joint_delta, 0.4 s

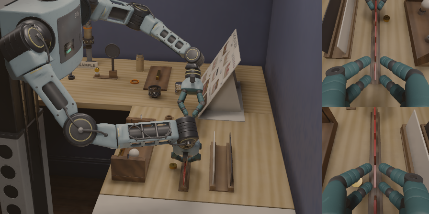R joints 32 12 -33 66 65 -77 14, 507 -24 61, -6 64 -76, 100 9 0, 10, tips 19 -13 131, 19 13 131, -19 13 131, -19 -13 131. L joints 57 57 -81 86 115 -53 14, 488 195 103, 5 -64 -77, -100 -9 0, 14, tips 18 15 131, 19 -15 131, -19 -15 131, -19 15 131. Torso joints 788. Base. Camera 669 -1361 895, -17 88 -44, 98 19 1

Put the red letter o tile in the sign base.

R498497499490498508492490t500504500i500494499m500494499r500506499 L500499500499500499500501t500501500i500500499m500499500r500500500 B500500500
